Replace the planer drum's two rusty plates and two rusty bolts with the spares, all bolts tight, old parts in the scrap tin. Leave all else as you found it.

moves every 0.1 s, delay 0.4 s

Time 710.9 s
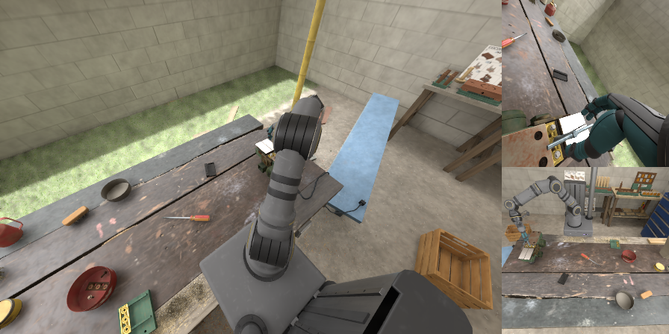C551 R529630396501600500407501538052t512507605i520571605m505572605e524558319 E462552

R498505501500559500500
R498501501500574500500
R498500500500578500500
R499500500500575500500
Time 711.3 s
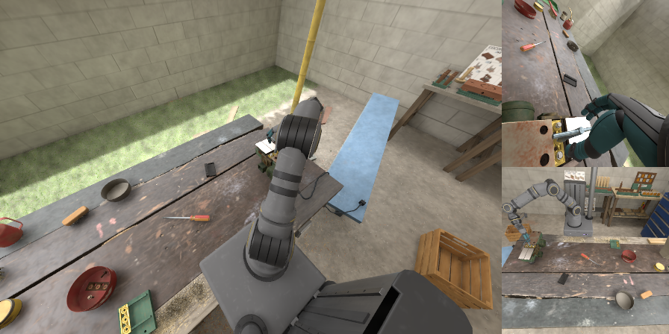C551 R530634396500600500405500531052t512507605i520571605m505572605e526562323 E462552

R500500500500570500500
R500499502501565500500
R499499503502560500500e456498492
R498499504502557499500
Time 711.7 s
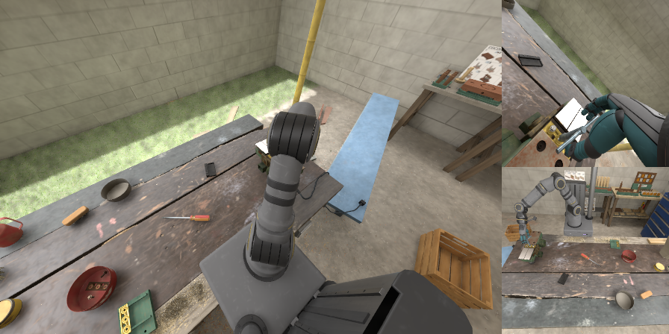C551 R529635396501600499449501586052t512507605i520571605m505572605e520553313 E462552

R499499504502561499500
R500496505502568498500
R501492506502575497500
R501490506502580496500
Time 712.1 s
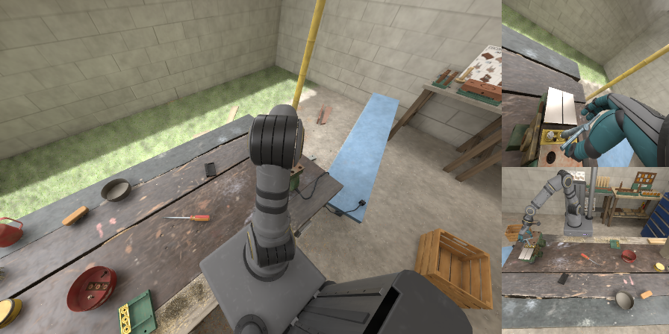C551 R529636396499600497514503599052t512507605i520571605m505572605e511549306 E462552

R500491505501583496500
R500495503500584496500
R500499501499585497500
R501501499499584498500
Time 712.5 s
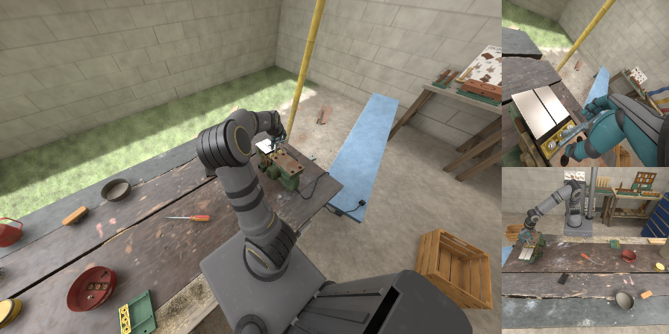C551 R530637397497600498574504567052t512507605i520571605m505572605e487557311 E462552

R500503498499567498500
R500502497498543499500
R499501498498504499500
R498498499499467500500
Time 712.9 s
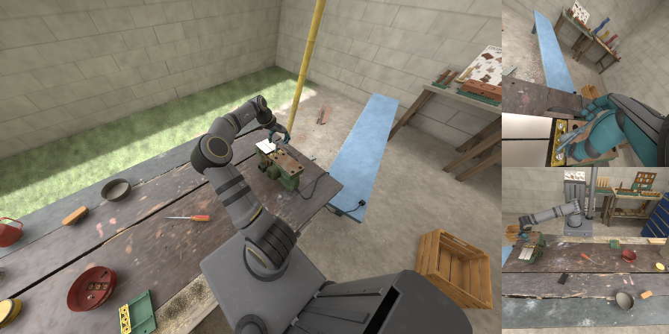C551 R531634398498600501599502486052t512507605i520571605m505572605e475578324 E462552

R497495500499438500500e463466456
R497492499500423500500
R497490498500416499500
R498490497500414499500
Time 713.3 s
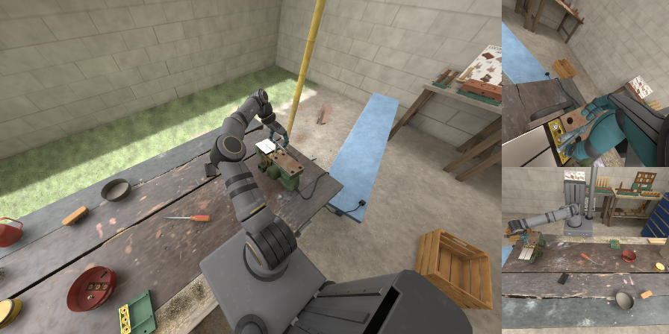C551 R531635397500600500585500448052t512507605i520571605m505572605e483587334 E462552

R498491497500414498500
R497493497500414499500
R497494497501419499500
R497493498502427499500
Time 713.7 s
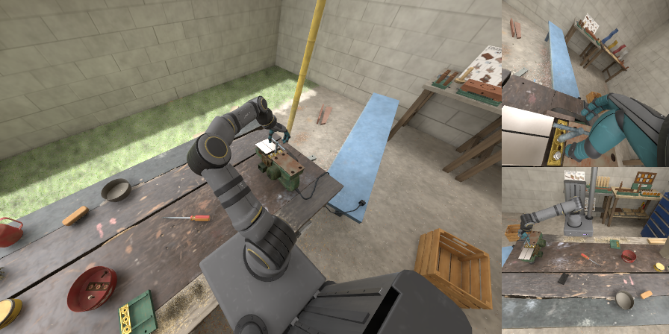C551 R530633398498600500598502521052t512507605i520571605m505572605e474575321 E462552

R499490499503433499500
R500489500503435499500
R500491500503433500500
R500494501503428501500
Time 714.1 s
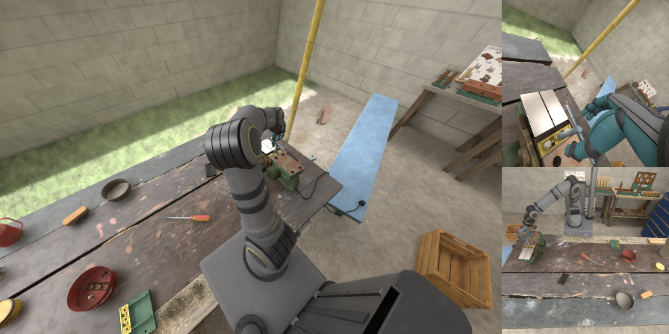C551 R529633396498600496547504588052t512507605i520571605m505572605e492554308 E462552

R500496501503422503500
R501497501502418503500
R502498501501415503500e527540555
R503501499501425503500
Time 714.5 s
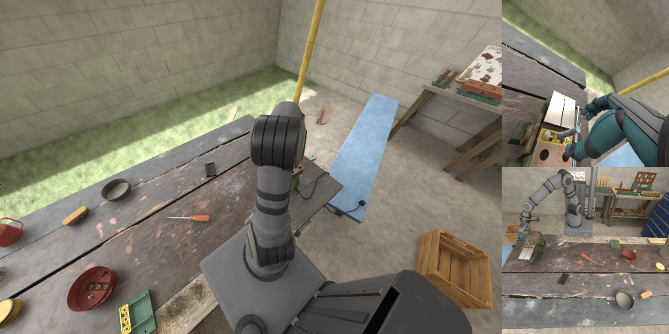C551 R529631396502600497481503598052t512507605i520571605m505572605e511549305 E462552

R503506498500448502500
R502511498
R501515499
R500516500
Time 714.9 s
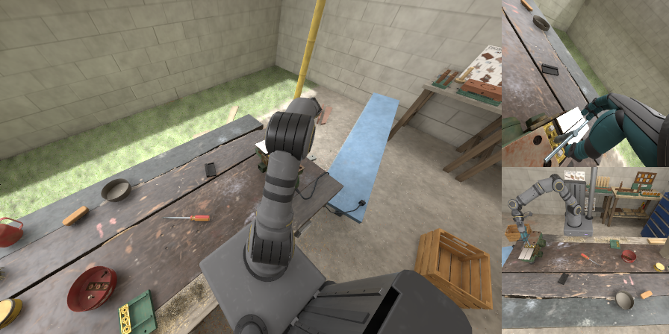C551 R529630396502600500414502551052t512507605i520571605m505572605e519555317 E462552

R499512500
hold
hold
hold
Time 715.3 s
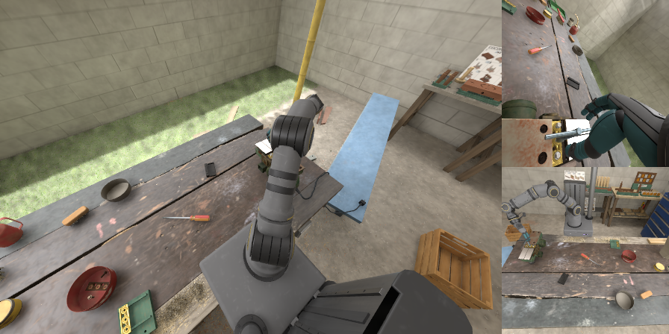C551 R530633396500600500402500520052t512507605i520571605m505572605e523563326 E462552

hold
R499500501500524500500
R498500501500549500500
R498499501500571500500
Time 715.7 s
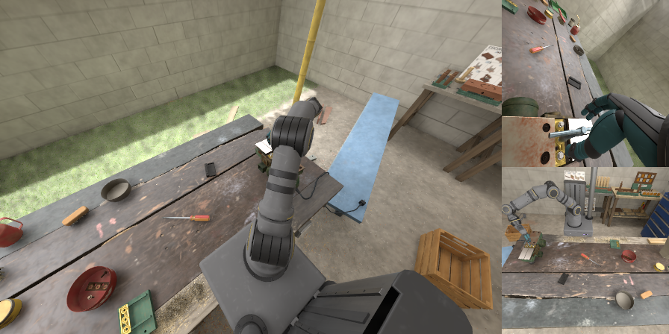C551 R530635396500600500402500519052t512507605i520571605m505572605e524564327 E462552

R498499500500580500500
R499499501500580500500
R499499501501576500500
R500499501501570500500
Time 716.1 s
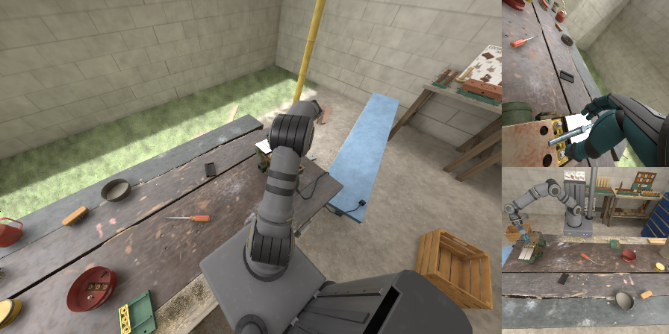C551 R529635396500600500410500544052t512507605i520571605m505572605e522561324 E462552

R500499501501565500500
R499499503502561500500e449502494
R499500504502562499500
R500498505502568498500
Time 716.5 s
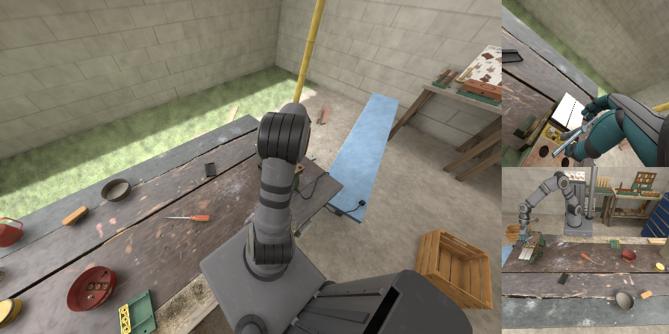C551 R529636396500600498471502596052t512507605i520571605m505572605e515551311 E462552

R501493506502575497500
R500490506502581496500
R499490506502584496500
R499494504501585496500
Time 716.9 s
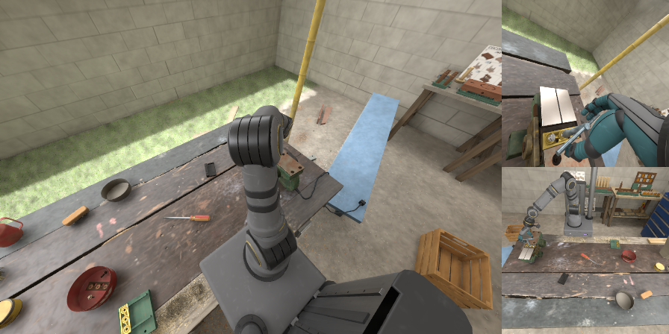C551 R529637396498600497535504593052t512507605i520571605m505572605e502551307 E462552

R500498502500586497500
R501501499499586497500
R501502498498575498500
R501502497497552498500
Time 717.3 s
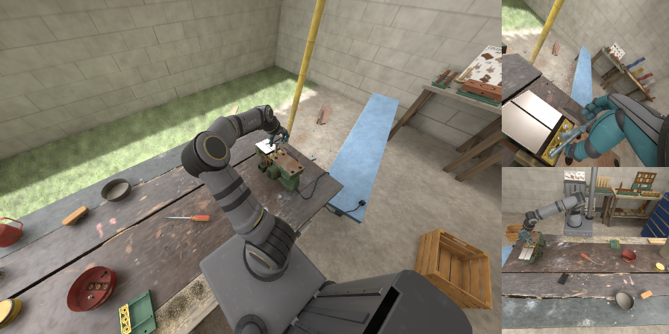C551 R530635398497600500593503537052t512507605i520571605m505572605e475569315 E462552

R500500498498517499500
R499499499498477500500e482494485
R497496500499446500500
R497493499500427500500
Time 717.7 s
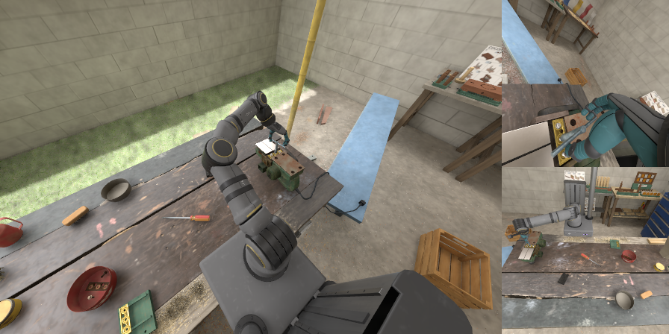C551 R531635398499600502589501455052t512507605i520571605m505572605e477587331 E462552

R497490499500418499500
R498489498500415499500
R498490497500414498500
R498492496500414499500
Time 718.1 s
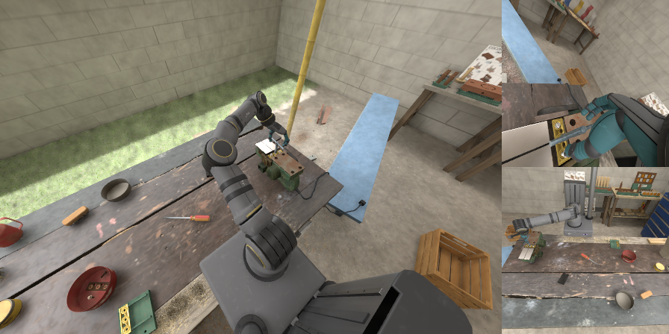C551 R530635398499600500596501472052t512507605i520571605m505572605e477588331 E462552

R498495496500417499500
R497495497501423499500
R498492499503430499500
R499489500504432499500
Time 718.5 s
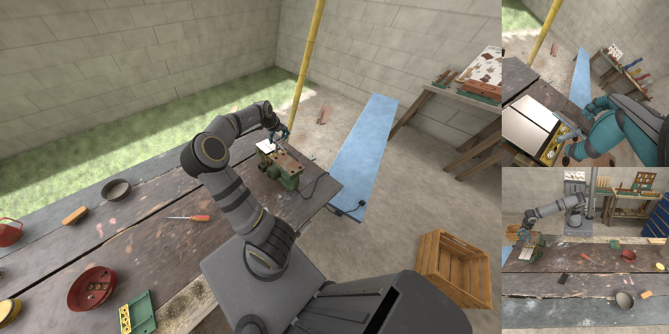C551 R530631398498600499583502556052t512507605i520571605m505572605e474569315 E462552

R500489500504431500500
R500492501503426501500
R500495501503421502500
R501497501502417503500e525529550
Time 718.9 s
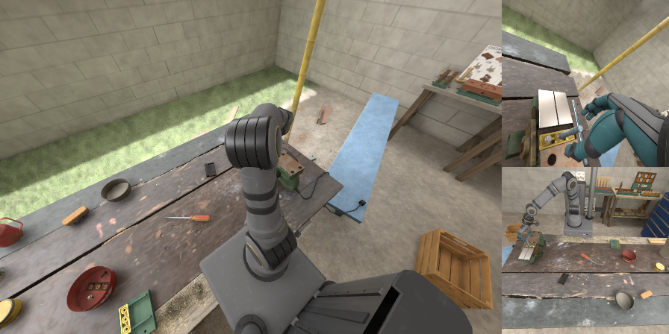C551 R529632396499600496518504598052t512507605i520571605m505572605e501550306 E462552

R502498500502414503500
R503500499501423503500
R502505499500445502500
R502511498
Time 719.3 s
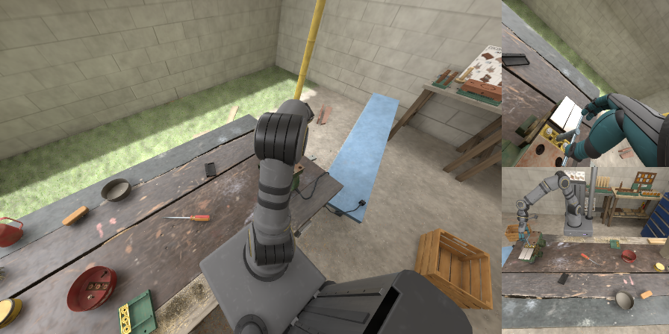C551 R529630396502600498446503584052t512507605i520571605m505572605e514551310 E462552

R501516499
R500516499500505501500
R498512501500531501500
R498506501500556500500
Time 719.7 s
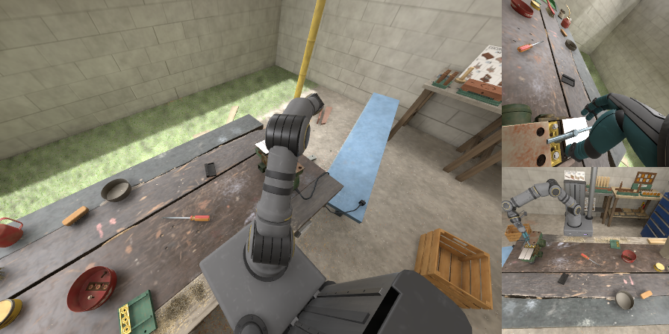C551 R530631396501600500403501525052t512507605i520571605m505572605e520562324 E462552

R497502501500573500500
R498500500500581500500
R499500500500582500500
R500500501500580500500
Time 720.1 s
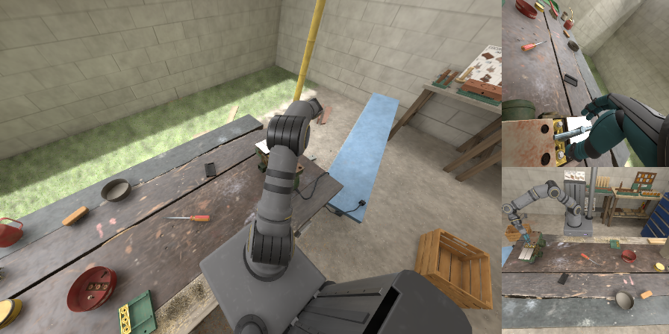C551 R529635396500600500406500534052t512507605i520571605m505572605e521563326 E462552

R500500501501575500500
R499500503502570499500e447501488
R499500504502569499500
R500497505502573498500
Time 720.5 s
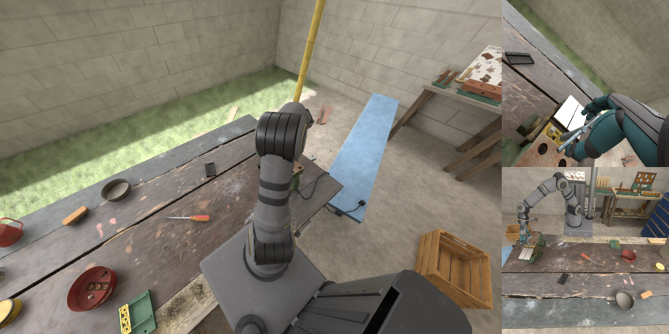C551 R529636396500600498460502592052t512507605i520571605m505572605e514553313 E462552

R501492506503578497500
R500488507503583496500
R499489506502585495500
R499494504501586496500
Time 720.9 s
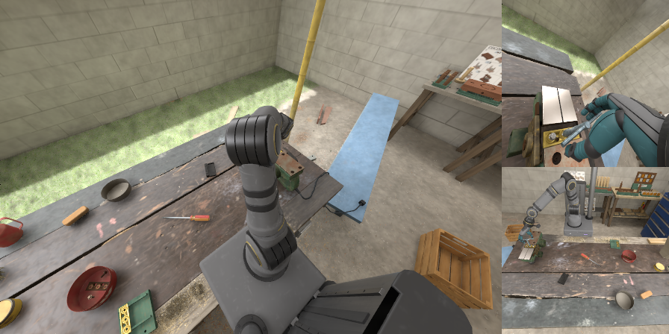C551 R529638396498600496533504594052t512507605i520571605m505572605e501551308 E462552

R500499501500586496500
R501501499499587497500
R502502498498576498500
R502501497498552498500
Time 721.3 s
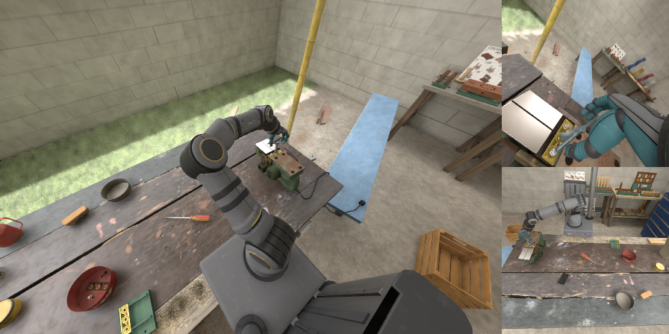C551 R530635398497600499592503538052t512507605i520571605m505572605e473571316 E462552

R501501497498528499500
hold
hold
hold
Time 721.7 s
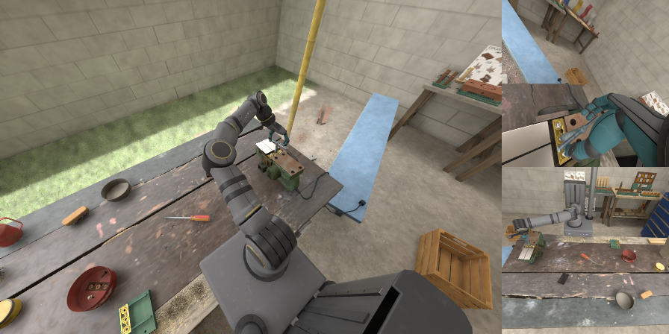C551 R530635398499600502589501455052t512507605i520571605m505572605e477589331 E462552

hold
R499499501500476500500e478496486
R498497501500451500500
R497493501500429500500
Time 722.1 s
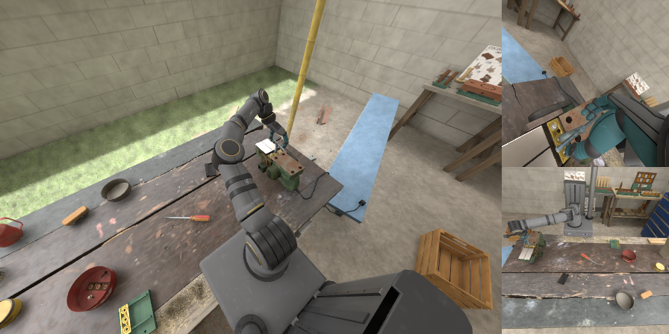C551 R531635397500600500581500442052t512507605i520571605m505572605e482592336 E462552

R497490499500419499500
R498489498500415499500e484439442
R498490497500414498500e514424445
R499491497500414498500e550414450
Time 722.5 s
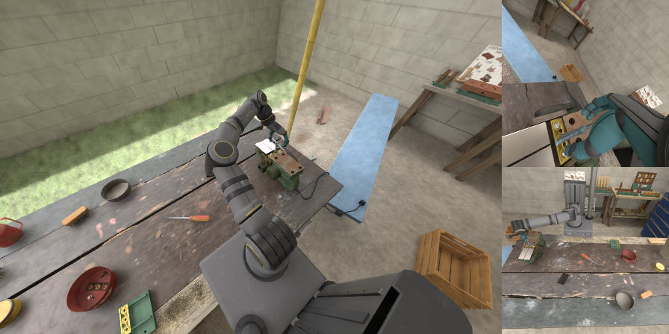C551 R530635398499600500593501464052t512507605i520571605m505572605e478591333 E462552

R499494496500415499500e586413456
R499495497501419499500e604429465
R498494498502425500500e600453475
R498491499504428500500e579476488
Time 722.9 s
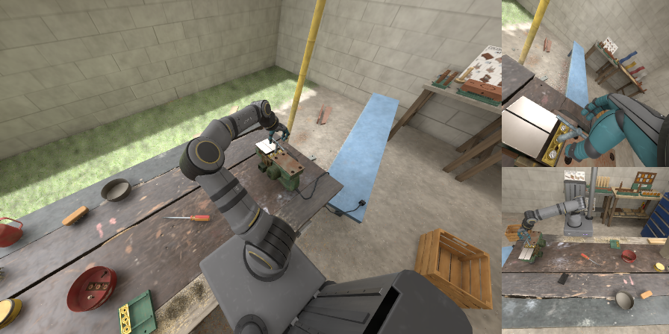C551 R530632398498600499587502548052t512507605i520571605m505572605e471575317 E462552

R499489500504427500500
R500490500504424500500
R500493501504419501500
R501496501503416502500
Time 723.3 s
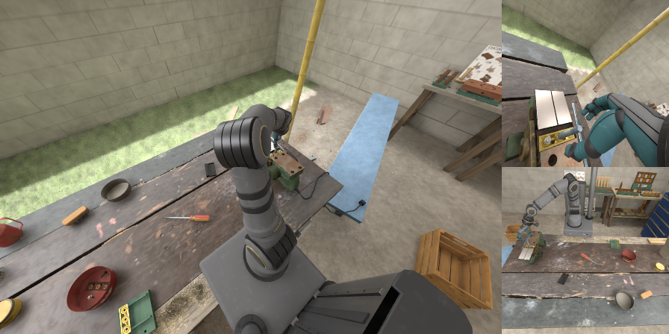C551 R529632396499600496523504597052t512507605i520571605m505572605e496552307 E462552

R502498500502414503500
R503500499501421503500
R503505498500443503500
R502510498
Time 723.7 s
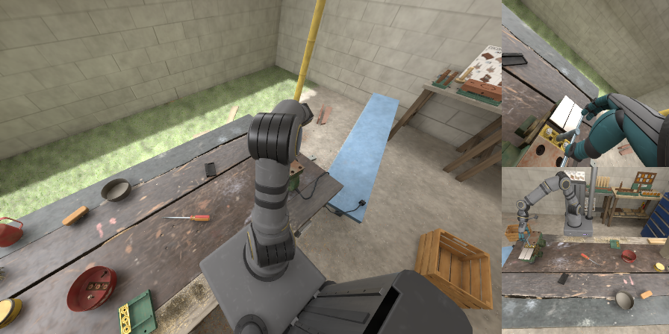C551 R529630396502600498448503585052t512507605i520571605m505572605e511551310 E462552

R501515499
R499516499500502500500
R498513500500528500500
R498507501500553500500
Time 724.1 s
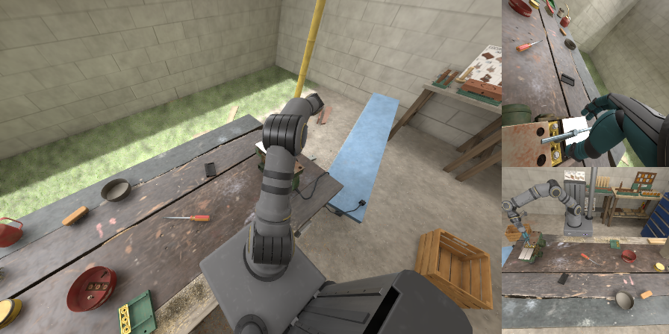C551 R529630396501600500403501526052t512507605i520571605m505572605e519562325 E462552

R498502501500572500500
R498500501500581500500e472464452
R499500501500583500500
R499500500500583500500
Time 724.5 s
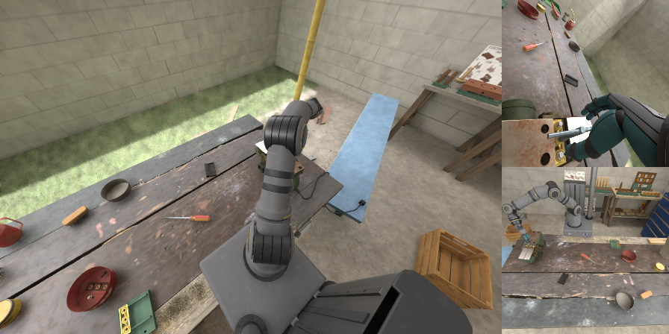C551 R529635396500600500405500532052t512507605i520571605m505572605e520564327 E462552

R500500501501578500500
R500500502501573500500
R500499504502571499500e418523503
R500497505502573498500
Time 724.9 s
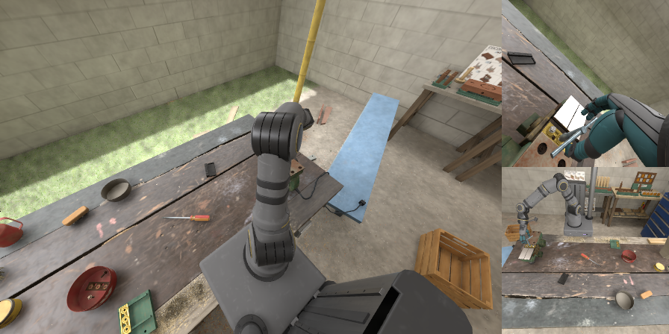C551 R529636396500600498458502591052t512507605i520571605m505572605e512553314 E462552

R500492506503578497500
R499489507503582495500
R499490506502584495500
R499495504501585496500
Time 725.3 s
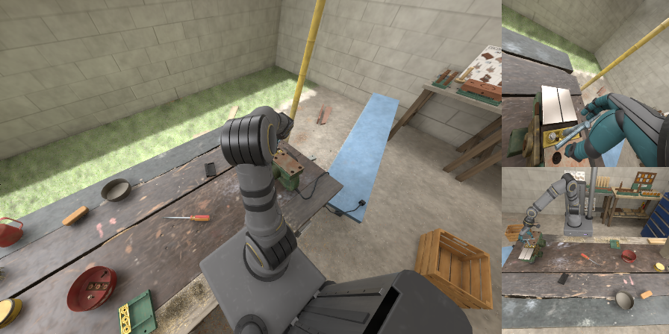C551 R529638396497600496534505594052t512507605i520571605m505572605e499552309 E462552

R500499501500586497500
R502501499499587497500
R502502497498576498500
R502501497498552498500
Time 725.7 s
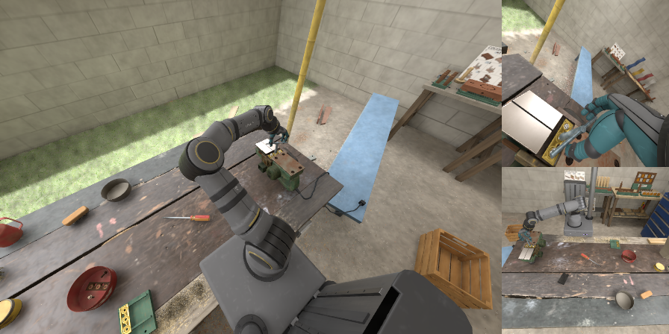C551 R530635398497600499593503538052t512507605i520571605m505572605e471574316 E462552

R501500497498517499500e513510512
R499499499499477500500
R498496500499446500500
R497493500500427500500
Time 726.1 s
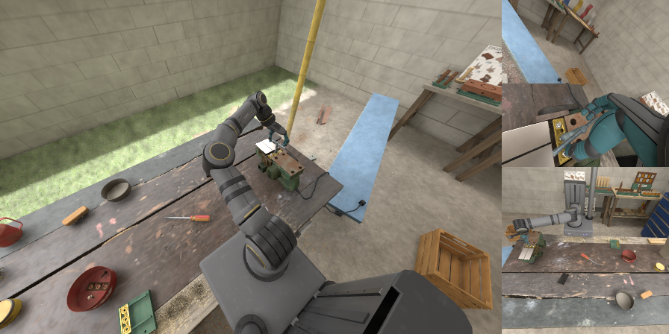C551 R530635398499600501589501455052t512507605i520571605m505572605e476591332 E462552

R497490499500418499500e468451444
R497490498500415498500
R498490497500414498500
R499491496500414498500
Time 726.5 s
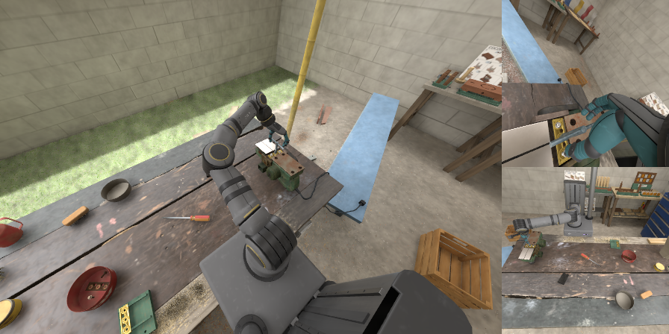C551 R530635398499600501596502473052t512507605i520571605m505572605e476592332 E462552

R499494496500416499500
R499496497501420499500
R498494498503423499500
R499490500504423500500
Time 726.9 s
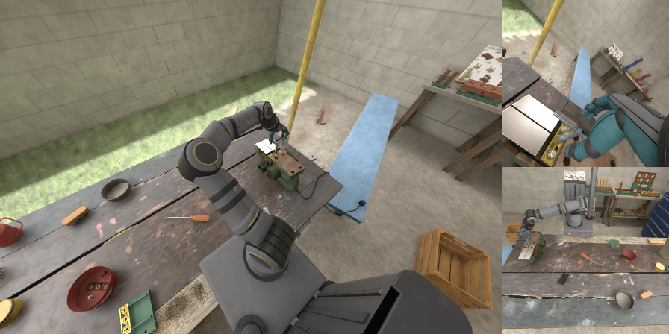C551 R530632398498600499583502556052t512507605i520571605m505572605e470574316 E462552

R499488500505421500500e549500514
R500490501504418501500
R501494501503415502500
R502497501502414503500
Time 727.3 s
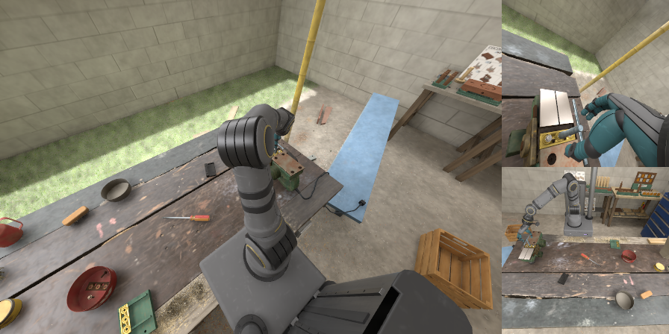C551 R529633396499600496514504599052t512507605i520571605m505572605e498552307 E462552

R503499499501416503500
R503504498500436503500
R502509498499460503500
R501514498
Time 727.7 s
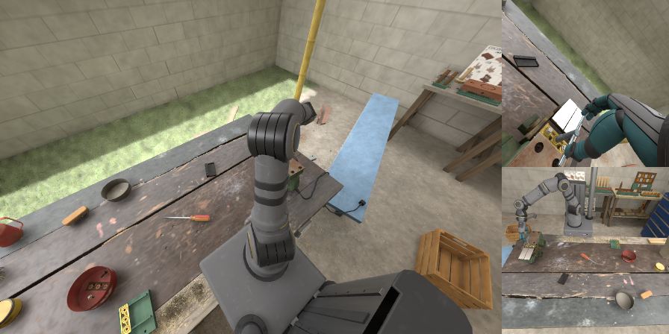C551 R529630396502600499436503576052t512507605i520571605m505572605e511553313 E462552

R500517499
R500514499500498500500
R500509500
hold
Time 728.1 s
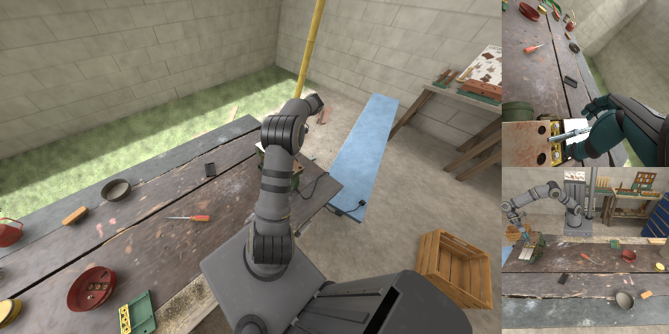C551 R530631396500600500402500522052t512507605i520571605m505572605e518563327 E462552

hold
hold
hold
R499499501500525500500
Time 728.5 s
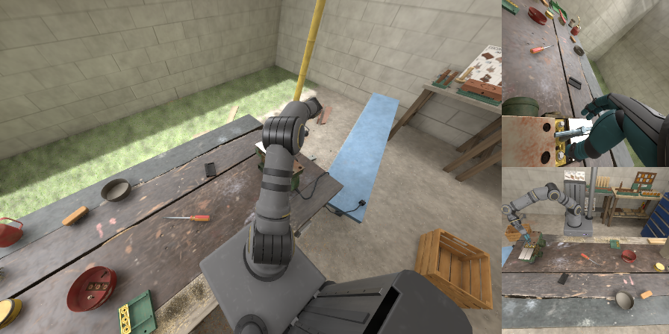C551 R530635396500600500402500519052t512507605i520571605m505572605e519566329 E462552

R498499501500550500500
R497499501500571500500e475462457
R497499500500581500500
R498500501500584500500
R499500501500585500500
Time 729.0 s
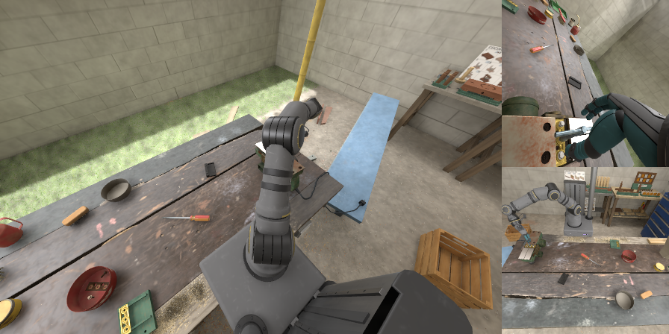C551 R530636396500600500402500522052t512507605i520571605m505572605e519565328 E462552

R500501501501582500500e460487469
R500501502501578500500
R500500504502576499500
R500496505503577498500
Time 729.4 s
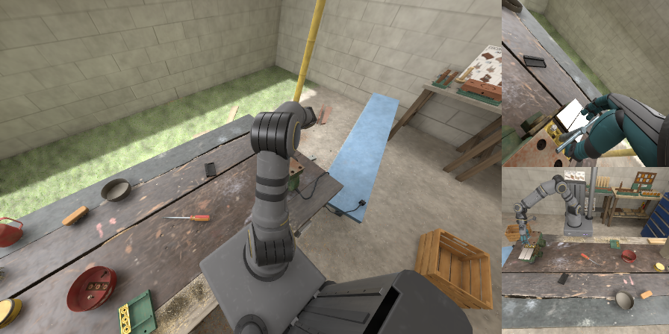C551 R529635396501600499445501584052t512507605i520571605m505572605e511554315 E462552

R500491507503579496500
R499489506503582495500
R499492505502584496500
R500496503500586496500
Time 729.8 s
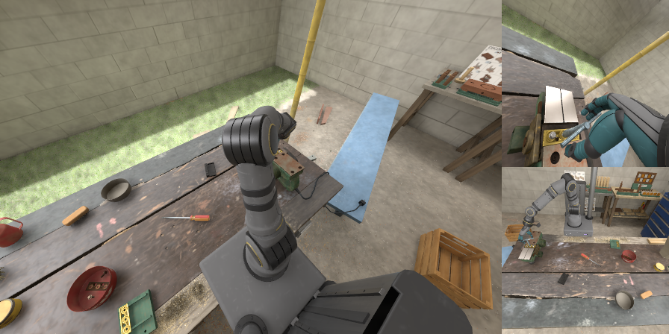C551 R529638396498600496526505597052t512507605i520571605m505572605e497553309 E462552

R501500501499587497500e516566553
R502502499498587497500
R502503497498574498500
R502502496498550498500
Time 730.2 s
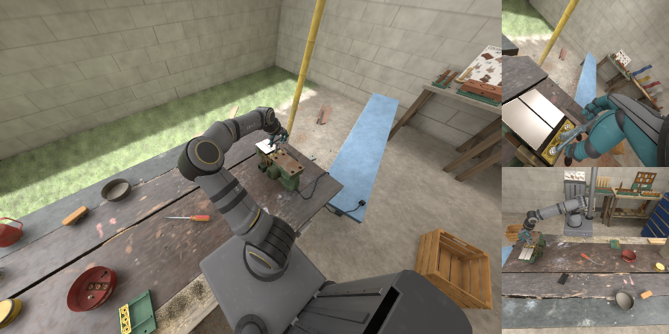C551 R530636398497600500589503546052t512507605i520571605m505572605e469576317 E462552

R501500497498513499500
R499498499498473500500e478495483
R497496500499443500500
R497492500500425500500
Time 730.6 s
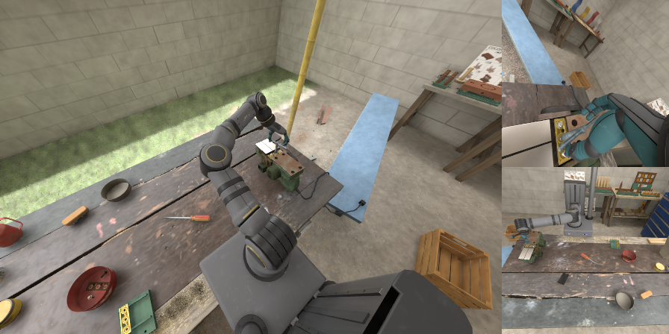C551 R530635398499600502592502461052t512507605i520571605m505572605e476593332 E462552

R497490499500418499500
R498489498500415498500e491434445
R499490497500415498500e521418449
R499492496500416498500
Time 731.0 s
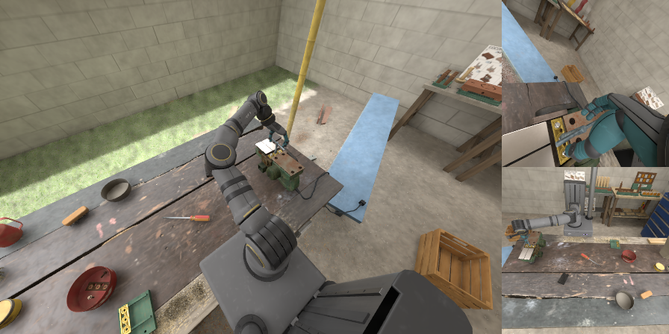C551 R530635398499600501594501465052t512507605i520571605m505572605e475593332 E462552

R500495496500418499500
R499497496501421499500
R499495498502422499500
R499490499504420500500
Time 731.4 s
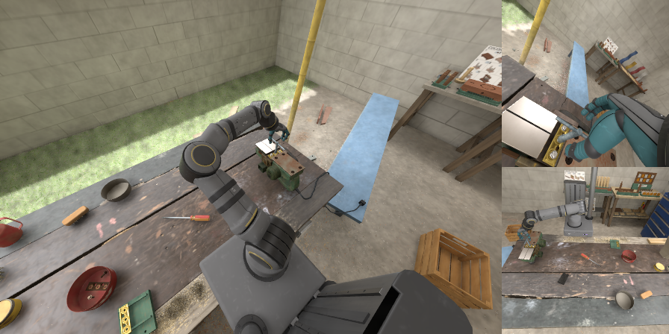C551 R529632398498600500587502549052t512507605i520571605m505572605e469575316 E462552

R499488500504418500500e551501517
R500490501504415502500e535516536
R501494501503414503500
R502498501502413503500
